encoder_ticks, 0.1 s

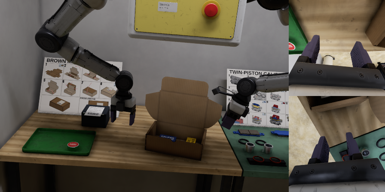R joints 18 54 -71 116 43 -53 -23, 279 -200 159, 4 34 -94, 99 -12 0, 40. L joints 37 49 -98 110 35 -63 73, 272 228 119, 0 0 -100, -11 -99 0, 70. Torso joints 663. Base. Camera -938 -27 664, 93 13 -33, 16 -99 6
2251,2663,1240,3364,2537,1450,1787,40,2470,2606,930,3304,2444,1333,2874,70,663,0,0,2048

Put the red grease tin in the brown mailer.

2251,2662,1240,3364,2536,1450,1787,40,2445,2683,925,3326,2420,1384,2853,70,663,0,0,2048
